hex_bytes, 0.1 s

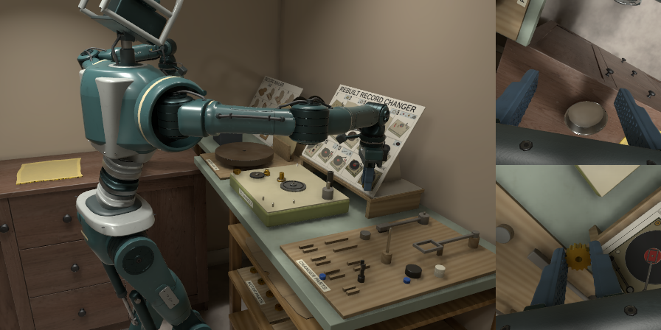R 351 464 1101, 1 100 0, 10 0 99, 24. L -295 331 1560, 0 100 0, -80 0 -60, 80. Base. Camera 583, 0 35 94, 100 -1 0

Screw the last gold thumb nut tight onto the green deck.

8238C27FE7FF80062AFFF80080080080080080045D800800800
